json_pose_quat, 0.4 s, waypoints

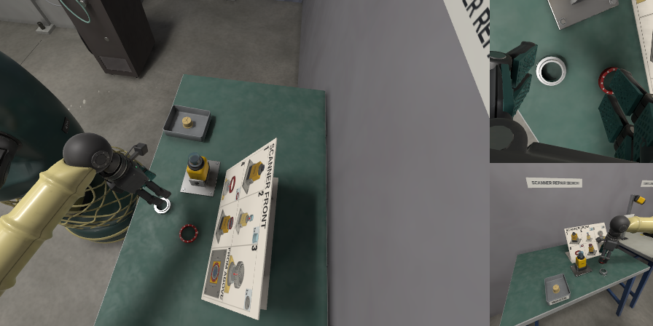R 569 -329 148, 28 -1 -96, 58 -80 17, 76. Camera 792 -606 813, 7 44 -89, 99 -12 2
{"arm": {"position": [0.569, -0.329, 0.148], "rotation": [0.048, 0.939, 0.315, 0.132], "gripper": 0.076}}

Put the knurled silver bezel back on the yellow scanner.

{"arm": {"position": [0.554, -0.340, 0.051], "rotation": [0.001, 0.897, 0.443, 0.004]}}
